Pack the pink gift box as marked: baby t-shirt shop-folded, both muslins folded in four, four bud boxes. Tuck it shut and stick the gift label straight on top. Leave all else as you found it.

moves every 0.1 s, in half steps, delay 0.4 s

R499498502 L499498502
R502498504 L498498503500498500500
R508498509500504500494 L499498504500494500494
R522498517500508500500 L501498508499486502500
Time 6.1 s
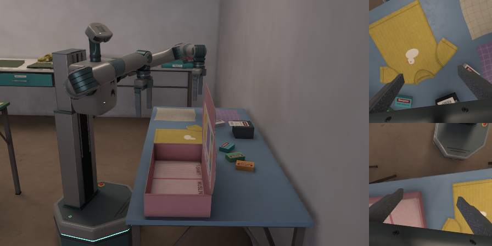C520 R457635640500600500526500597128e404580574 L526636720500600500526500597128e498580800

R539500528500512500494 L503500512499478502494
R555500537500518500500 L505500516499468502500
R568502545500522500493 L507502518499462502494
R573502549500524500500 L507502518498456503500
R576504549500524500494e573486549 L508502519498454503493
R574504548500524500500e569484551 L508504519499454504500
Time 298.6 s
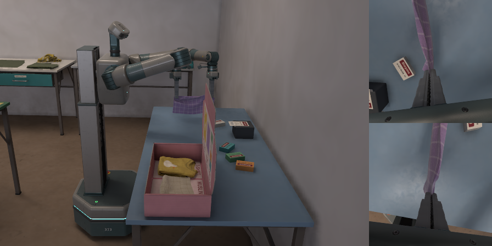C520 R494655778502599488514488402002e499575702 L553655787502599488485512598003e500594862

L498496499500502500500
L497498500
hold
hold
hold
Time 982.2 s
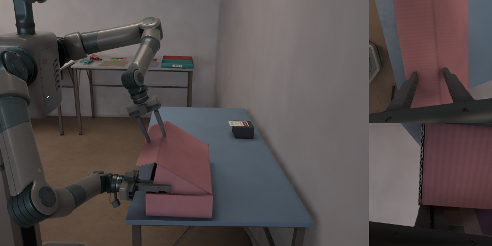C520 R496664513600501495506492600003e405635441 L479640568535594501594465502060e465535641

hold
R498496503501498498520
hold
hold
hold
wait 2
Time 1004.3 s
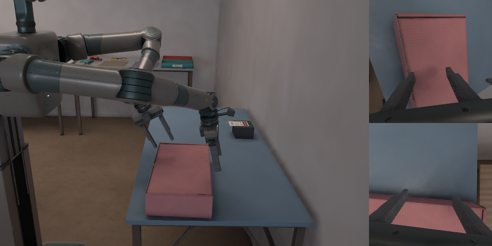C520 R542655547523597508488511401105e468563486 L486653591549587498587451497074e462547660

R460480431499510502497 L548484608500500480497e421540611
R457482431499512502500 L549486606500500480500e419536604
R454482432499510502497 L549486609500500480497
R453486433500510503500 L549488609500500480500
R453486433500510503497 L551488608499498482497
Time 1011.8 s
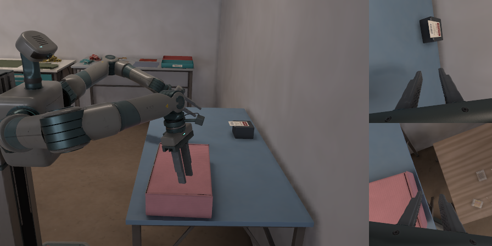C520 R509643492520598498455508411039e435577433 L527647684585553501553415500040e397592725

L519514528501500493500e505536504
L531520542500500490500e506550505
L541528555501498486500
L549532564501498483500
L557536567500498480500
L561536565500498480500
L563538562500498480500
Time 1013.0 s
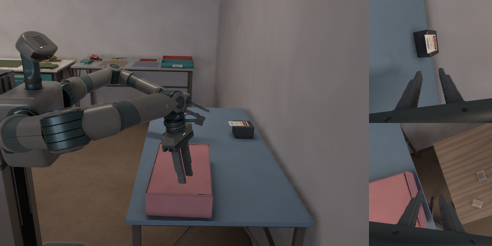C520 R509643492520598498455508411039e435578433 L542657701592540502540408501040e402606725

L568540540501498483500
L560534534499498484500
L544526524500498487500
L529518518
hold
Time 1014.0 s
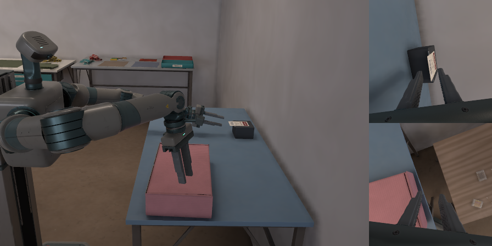C520 R509643492520598498455508411039e434578433 L566672717598520502520402501037e417638713

L506498499500500497497
L514502498
L521506499501500496497
L528508499501500496500
L534510499501500496497
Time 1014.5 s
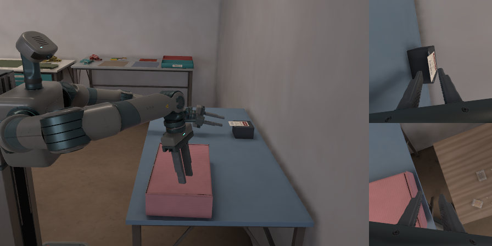C520 R509643492520598498455508411039e434578433 L567672717598519502519402501037e417639713

L538508499501500496500
L540506498501500496497
L537504498
L531502499500500497497
L524500498
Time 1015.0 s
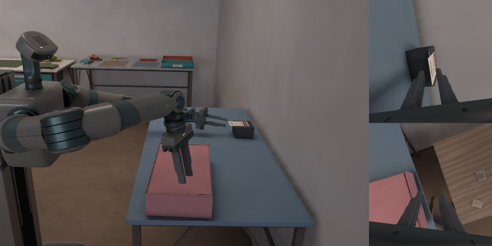C520 R509643492520598498455508411039e434578433 L572674717599517502517401500028e422645708

L516498499
hold
hold
hold
hold
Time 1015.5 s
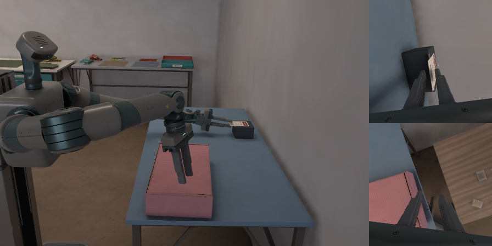C520 R509643492520598498455508411039e434578433 L580675717599515501515401500022e430649698

hold
hold
L497494498
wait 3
L497496500500500500493
hold
L498496499500500500494
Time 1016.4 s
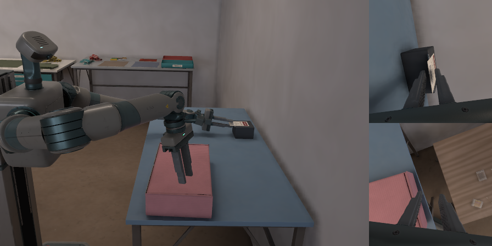C520 R509643492520598498455508411039e434578433 L581675717599515502515401500022e432649697

L497496498
L497496498500500500497
hold
hold
hold
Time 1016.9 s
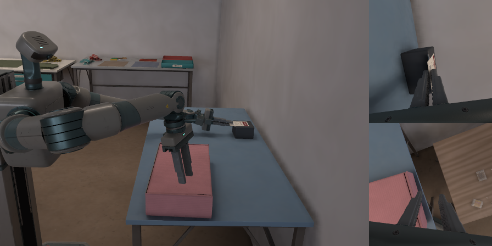C520 R509643492520598498455508411039e434578433 L581675717599515502515401500007e432649697

hold
hold
hold
hold
hold
hold
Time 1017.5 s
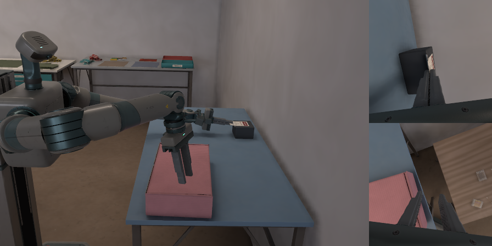C520 R509643492520598498455508411039e434578433 L581674717599514502514401500001e432649697

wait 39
L496502499499500504500
L497498498501500506500
L497494498499500507500
L496490499501500508500
L496486499501500508500
L494482498499500507500
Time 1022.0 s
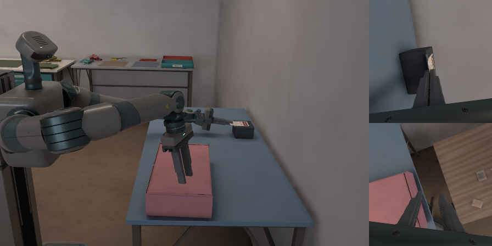C520 R509643492520598498455508411039e434578433 L581674717599515502515401500001e432649697

L493482499
L491482498499500504500
L490484500
L491486498502500504500
L491490498500500503500
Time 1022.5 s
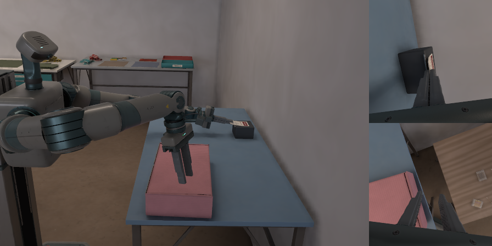C520 R509643492520598498455508411039e434578433 L581672717598520502520402500000e432642700

L493490499500500503500
hold
L497494498
hold
hold
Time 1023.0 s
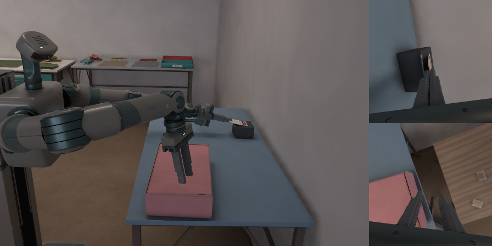C520 R509643492520598498455508411039e434578433 L579670717598522502522402500000e431636703

hold
R497494500 L497494498
R497484500e505488504 L497482498e506490492
R498468499e505470504 L497466498e506474492
R497450498e505454504 L497448498e506456492
R497436498e504444505 L497434498e506442495
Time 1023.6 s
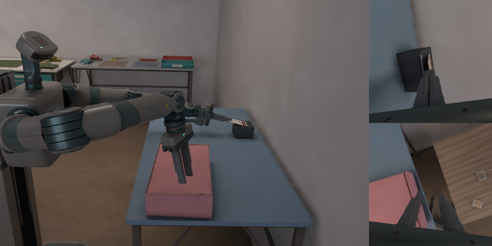C520 R509643492520598498455508411039e434578433 L579670717597523502523403500000e431635704

R497434498e504444505 L497432498e506438495
R498436499e505444506 L498432499e506440495
R498442499e506448505 L498438499e508446493
R497444500e506448505 L497440500e508448493
R497446500e505448504 L497444500e506450492
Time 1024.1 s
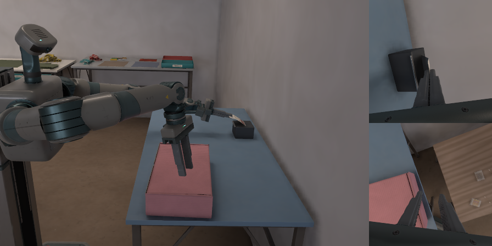C520 R509635492520598498455508411039e434571433 L579661717597523502523403500000e430628704

R497446500e505448504 L496444499e506452492
R498446499e505448504 L497446498e507452491
R498452499e506450502 L497452498e509460489
R497468498e506462502 L497464498e509472489
R497484498
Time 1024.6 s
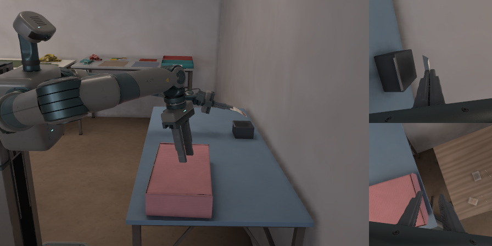C520 R509623492520598498455508411039e434559433 L579649717597523502523403500000e431616704

hold
hold
hold
hold
hold
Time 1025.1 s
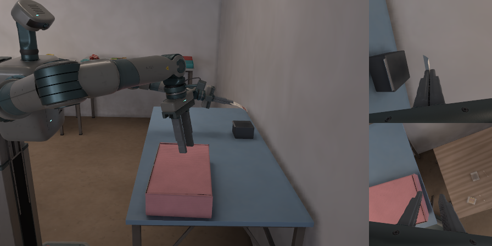C520 R509616492520598498455508411039e434550433 L579642717597523502523403500000e431607704

R497498500 L489496494
R498500503 L480496487
R499502507500498500500 L458496475
R500506513 L439498465
R499508517499496502500 L418500452500500497500
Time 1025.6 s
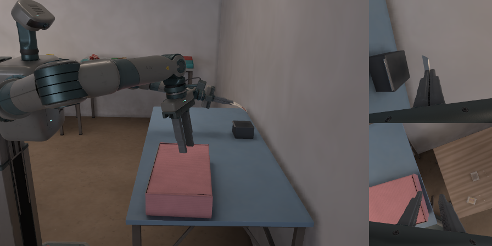C520 R509616492520598498455508411039e434550433 L579642717597523502523403500000e430607704

R501510521499496502500 L407500441
R502512524 L401502431
R502512527500496500500 L404498425e441480540
R504514528500494500500 L406500419501502498500e450484532
R505514529500492500500 L411498416
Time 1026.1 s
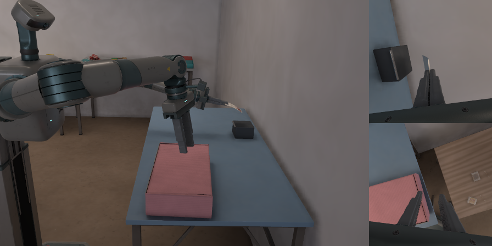C520 R509617495519598498457507410039e436550434 L569643711598522502522402501000e422604711

R505516532499492502500 L415500411500504497500
R505516532499492502500 L419500409
R506516535499492502500 L422500404
R506516535500492503500 L425498404
R507518536500492503500 L428500401
